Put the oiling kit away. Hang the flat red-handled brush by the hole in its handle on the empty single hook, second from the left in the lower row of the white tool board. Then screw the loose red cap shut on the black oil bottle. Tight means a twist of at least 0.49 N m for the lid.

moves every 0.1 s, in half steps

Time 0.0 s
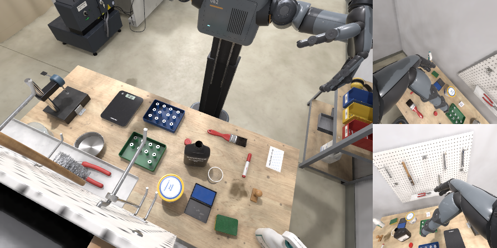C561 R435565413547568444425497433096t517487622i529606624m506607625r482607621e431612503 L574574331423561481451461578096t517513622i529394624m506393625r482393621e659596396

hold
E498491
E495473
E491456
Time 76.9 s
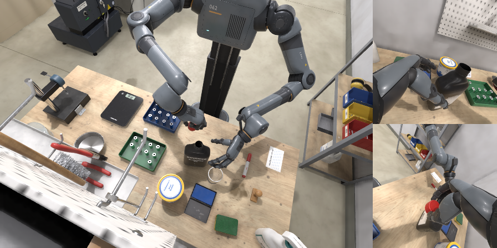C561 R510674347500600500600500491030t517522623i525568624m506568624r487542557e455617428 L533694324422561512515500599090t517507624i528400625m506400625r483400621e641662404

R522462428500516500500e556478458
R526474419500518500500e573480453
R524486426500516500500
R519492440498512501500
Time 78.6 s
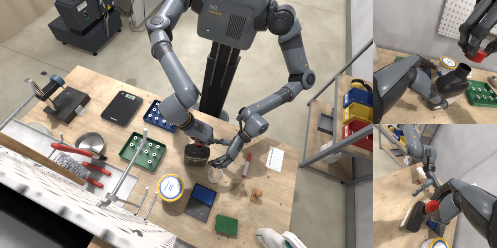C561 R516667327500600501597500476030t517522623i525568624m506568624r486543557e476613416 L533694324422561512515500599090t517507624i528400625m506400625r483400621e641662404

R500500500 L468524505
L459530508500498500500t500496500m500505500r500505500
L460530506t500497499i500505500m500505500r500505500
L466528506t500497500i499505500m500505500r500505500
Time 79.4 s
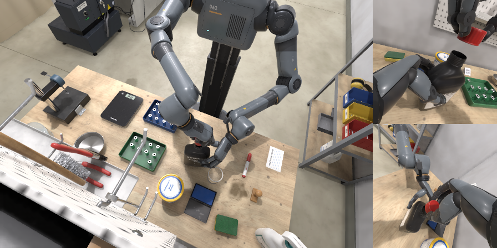C561 R516668327500600501597500476030t517522623i525568624m506568624r486543557e476613416 L522703326422561511514500599067t517497624i527414625m506412625r484412621e630671406

Lt500496500i500505500m500505500r500505500
Lt500496500i500505500m500505500r500505500
Lt500496500i500505500m500505500r500505500
Lt500496500i500505500m500505500r500505500
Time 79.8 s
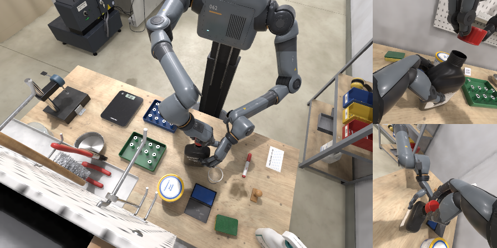C561 R516668327500600501597500476030t517522623i525568624m506568624r486543557e476613416 L522703326422561511513500599057t517492624i527419625m506418625r484418621e630671406

Lt500496500i500505500m500505500r500505500
Lt500501500i500499500m500505500r500505500
Lt500499500i500501500m500501500r501506500
Lt501485499i499508499m500503499
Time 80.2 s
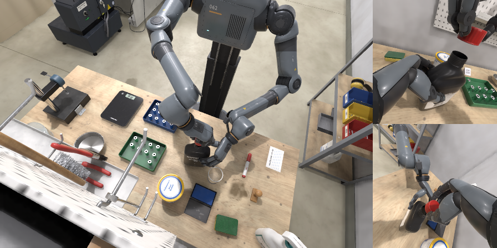C561 R517668327500600501597500476030t517522623i525568624m506568624r486543557e476613416 L522703326422561511513500599055t517493624i527421625m506422625r485424621e630671406

Lt502469495i499516497m500507498
Lt503460491i498521496m500510497r500505499
Lm500511497r500506499
Lt503461490i498523495m500513497
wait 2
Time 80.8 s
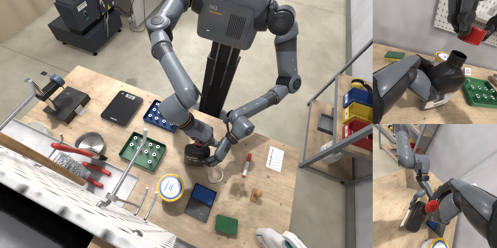C561 R517668327500600501597500476030t517522623i525568624m506568624r486543557e476613416 L522703326422561511513500599050t516489624i526422625m506422624r485425621e630671406

R501506502
R502512501
R502514501
R502514501
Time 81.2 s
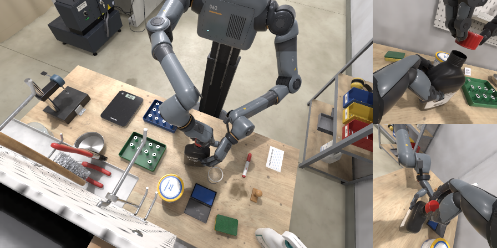C561 R517670327500600501597500476030t517522623i525568624m506568624r486543557e476614416 L522703326422561511513500599050t516489624i526422625m506422624r485425621e630671406

R502514501
R500514500
R500514500
R500514500
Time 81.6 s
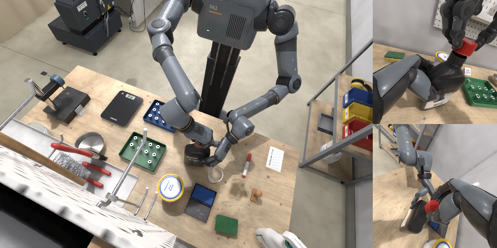C561 R517673328500600501597500476030t517522623i525568624m506568624r486543557e476616416 L522703326422561511513500599050t516489624i526422625m506422624r485425621e630671406

R500514500
R498514501
R500514500
R500514500
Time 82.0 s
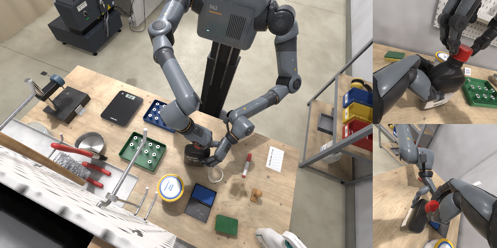C561 R517676327500600501597500476030t517522623i525568624m506568624r486543557e477617416 L522703326422561511513500599050t516489624i526422625m506422624r485425621e630671406

R500512500
R500512500
R501512502
R501510502
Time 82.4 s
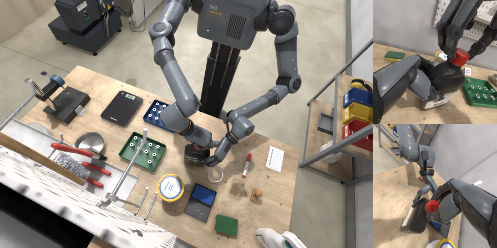C561 R517678328500600501597500476030t517522623i525568624m506568624r486543557e478619416 L522703326422561511513500599050t516489624i526422625m506422625r485425621e630671406

hold
hold
R499506498500524500500e464496513
R499506498500548500500
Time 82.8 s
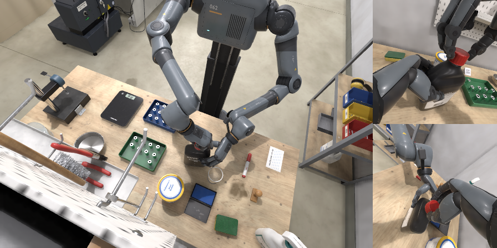C561 R517678327500600500594500465030t517522623i525568624m506568624r486543557e475618417 L522703326422561511513500599050t516488624i526422625m506422625r485425621e630670406

R496506501500566500500
R499506502499576498500e439466527
R499506502499576498500
R501508502499574498500 L500500500
